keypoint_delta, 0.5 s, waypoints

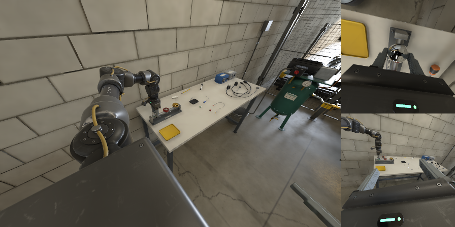R 321 254 92, -30 7 95, 87 -40 30, 110. L -118 576 668, 1 100 0, -55 0 84, 54. Camera 660, 0 66 75, 100 0 0

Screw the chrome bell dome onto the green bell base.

R500500500 L501501500578499493421499506
